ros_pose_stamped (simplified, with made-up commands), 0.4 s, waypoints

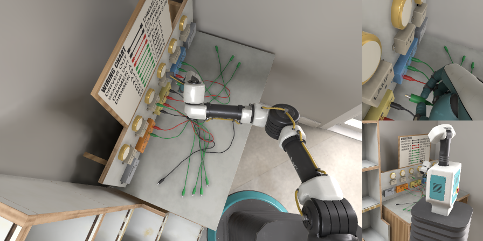R 393 -701 946, 43 -4 -90, -42 -90 -16, 1, tips 18 34 106, 19 56 107, 7 45 63, -10 43 56, -22 42 51. Base. Camera 339 -236 1985, 5 -29 -96, -100 1 -6
pose: {position: {x: 0.3932, y: -0.7014, z: 0.9457}, orientation: {x: -0.949, y: 0.226, z: -0.218, w: 0.032}}
gripper: {position: 0.0009}
thumb: {thumb_x: 0.0182, thumb_y: 0.0345, thumb_z: 0.1063}
index: {index_x: 0.0189, index_y: 0.0561, index_z: 0.1074}
middle: {middle_x: 0.0067, middle_y: 0.0448, middle_z: 0.0625}
ring: {ring_x: -0.0103, ring_y: 0.0431, ring_z: 0.0561}
little: {little_x: -0.0219, little_y: 0.0418, little_z: 0.0509}
base: {forward: 0.0000, left: 0.0000, turn_left: 0.000}

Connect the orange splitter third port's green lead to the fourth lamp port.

pose: {position: {x: 0.3993, y: -0.7061, z: 0.9464}, orientation: {x: -0.947, y: 0.224, z: -0.228, w: 0.032}}
gripper: {position: 0.0000}
thumb: {thumb_x: 0.0183, thumb_y: 0.0401, thumb_z: 0.1037}
index: {index_x: 0.0198, index_y: 0.0504, index_z: 0.1049}
middle: {middle_x: 0.0067, middle_y: 0.0448, middle_z: 0.0634}
ring: {ring_x: -0.0097, ring_y: 0.0418, ring_z: 0.0562}
little: {little_x: -0.0213, little_y: 0.0412, little_z: 0.0516}
base: {forward: 0.0002, left: -0.0002, turn_left: 0.001}
